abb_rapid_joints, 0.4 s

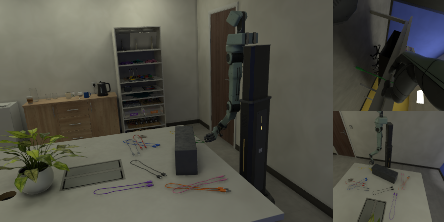R joints 29 -3 56 56 -104 146, 327 113 693, 53 77 -36, -83 56 0, 13, tips 22 34 129, 23 79 131, 8 52 90, -13 48 80. Torso joints 723. Base. Camera -1241 1668 1574, 78 -57 -26, -60 -80 -5
MoveAbsJ [28.6,-2.9,55.6,55.7,-104.1,146.3], vmax, fine, tool0;
g_MoveTo 12.7;
Set_thumb [21.9,34.0,128.8];
Set_index [23.0,79.1,130.9];
Set_middle [8.2,52.4,89.5];
Set_ring [-13.3,48.3,79.8];
Set_torso [723.4];
Set_base [0.0,0.0,0.0];

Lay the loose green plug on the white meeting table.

MoveAbsJ [28.6,-3.7,57.7,55.9,-104.8,147.4], vmax, fine, tool0;
Set_thumb [22.0,33.8,128.8];
Set_index [22.8,79.1,130.8];
Set_middle [8.2,52.5,88.9];
Set_ring [-13.4,48.5,79.4];
Set_torso [680.5];
